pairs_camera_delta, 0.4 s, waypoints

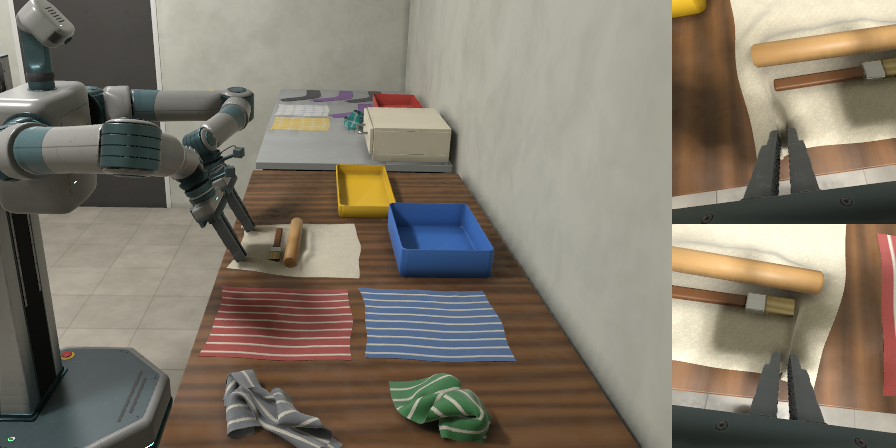R -237 75 1564, 45 83 33, 0 37 -93, 11. L -238 4 1740, 45 83 33, 1 37 -93, 11. Base. Camera 676, 2 -93 -37

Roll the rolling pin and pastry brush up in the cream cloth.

R: position x=+0 y=+2 z=+0 rotation rx=+0.2 ry=-0.3 rz=+0.0 grip=-5 | L: position x=+0 y=+2 z=+1 rotation rx=+0.3 ry=+0.0 rz=+0.5 grip=-3 | base forward=+0 left=+0 turn_left=+0.0
